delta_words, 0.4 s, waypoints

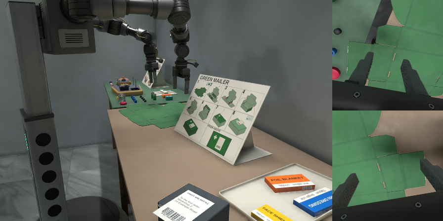R 73 252 1369, -3 100 7, 47 8 -88, 110. L -92 252 1684, 6 99 -10, 47 -12 -88, 50. Base. Camera 1200, -1 26 97, 100 2 0

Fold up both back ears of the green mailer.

R right 1 down 32 away 1 L down 31 away 1 tipaway 0 B500500500
